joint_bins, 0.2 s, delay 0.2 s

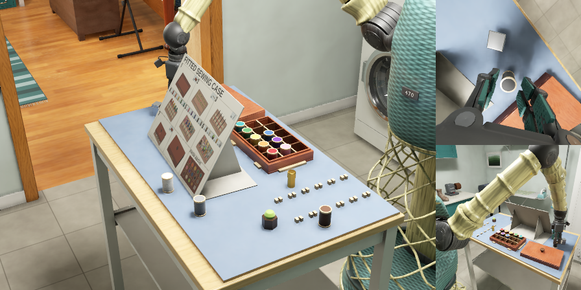R joints 151 38 -17 103 -36 -41 61, 624 -619 75, 0 -1 -100, -93 -37 1, 46. Torso joints 606. Base. Camera 1631 1027 1032, -49 -70 -51, -81 59 -3

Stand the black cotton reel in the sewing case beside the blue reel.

128 128 128 128 128 128 128 105 128 128 128 128
